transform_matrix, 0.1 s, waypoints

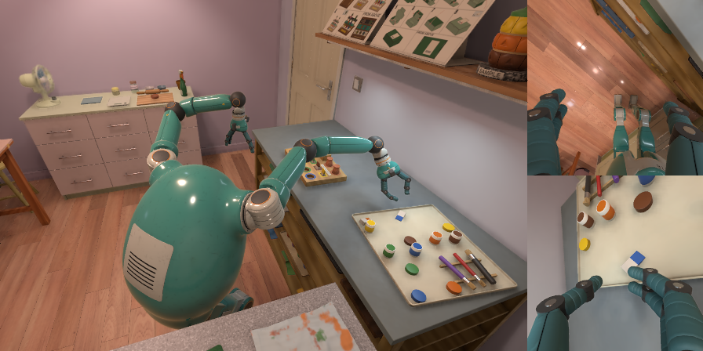R 595 -580 98, -10 -65 -75, -53 67 -51, 33, tips 0 -26 145, 12 25 146, -12 25 147. L 494 164 149, 0 0 -100, 0 -100 0, 126, tips 0 75 145, 12 -74 147, -12 -74 147. Base. Camera -463 -570 796, 70 43 -56, 53 -85 1
right matrix: -0.839 -0.534 -0.103 0.595 -0.350 0.675 -0.650 -0.580 0.417 -0.509 -0.753 0.098; gripper: 0.033; thumb: 0.000 -0.026 0.145; index: 0.012 0.025 0.146; middle: -0.012 0.025 0.147
left matrix: 1.000 0.001 -0.001 0.494 0.001 -1.000 0.000 0.164 -0.001 0.000 -1.000 0.149; gripper: 0.126; thumb: 0.000 0.075 0.145; index: 0.012 -0.074 0.147; middle: -0.012 -0.074 0.147
base: 0.000 0.000 0.000

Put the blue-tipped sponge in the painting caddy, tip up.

right matrix: -0.918 -0.388 -0.081 0.585 -0.296 0.807 -0.512 -0.588 0.264 -0.446 -0.855 0.092; index: 0.012 0.024 0.146; middle: -0.012 0.025 0.146
base: 0.000 0.000 0.001
